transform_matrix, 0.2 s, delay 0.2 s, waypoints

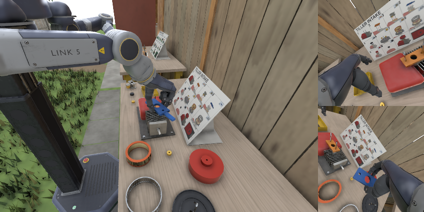R 465 -292 332, 0 0 -100, 91 42 0, 35, tips 16 21 125, 24 71 125, 7 71 125, -10 43 56, -22 42 51. L 466 173 242, 3 -3 -100, -99 -10 -2, 94, tips 15 8 124, 24 -101 126, 6 -101 125, -10 -40 66, -22 -39 59. Base. Camera 380 -688 606, 18 81 -56, 98 -20 1
right matrix: -0.425 0.905 -0.003 0.465 0.905 0.425 0.003 -0.292 0.004 -0.001 -1.000 0.332; gripper: 0.035; thumb: 0.016 0.021 0.125; index: 0.024 0.071 0.125; middle: 0.007 0.071 0.125; ring: -0.010 0.043 0.056; little: -0.022 0.042 0.051
left matrix: 0.103 -0.994 0.028 0.466 -0.994 -0.104 -0.027 0.173 0.030 -0.025 -0.999 0.242; gripper: 0.094; thumb: 0.015 0.008 0.124; index: 0.024 -0.101 0.126; middle: 0.006 -0.101 0.125; ring: -0.010 -0.040 0.066; little: -0.022 -0.039 0.059
base: 0.000 0.000 0.000

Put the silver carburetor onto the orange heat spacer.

right matrix: -0.425 0.905 -0.003 0.465 0.905 0.425 0.003 -0.292 0.004 -0.002 -1.000 0.331; gripper: 0.020; thumb: 0.018 0.043 0.119; index: 0.023 0.059 0.123; middle: 0.006 0.063 0.122; ring: -0.010 0.044 0.056; little: -0.021 0.041 0.051
left matrix: 0.195 -0.979 0.050 0.442 -0.981 -0.196 -0.002 0.264 0.012 -0.049 -0.999 0.205; index: 0.024 -0.101 0.125; little: -0.021 -0.039 0.059
